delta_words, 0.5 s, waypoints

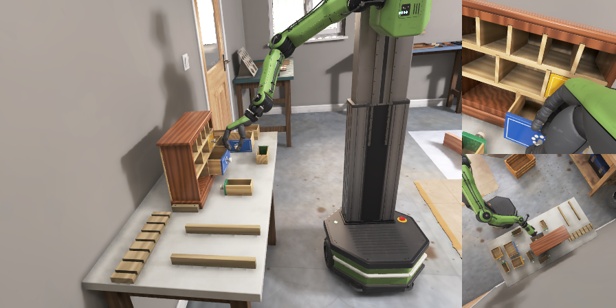R -46 521 1176, -18 92 -35, -97 -12 19, 21, tips 15 29 125, 21 64 125, 4 67 125, -12 66 122. Base. Camera 663, -5 42 91, 99 11 0

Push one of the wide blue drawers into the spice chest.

R right 34 down 48 near 9 tipaway 1 tipright 4 close 2t500499499i501500500m500498500r500499500 B500500500
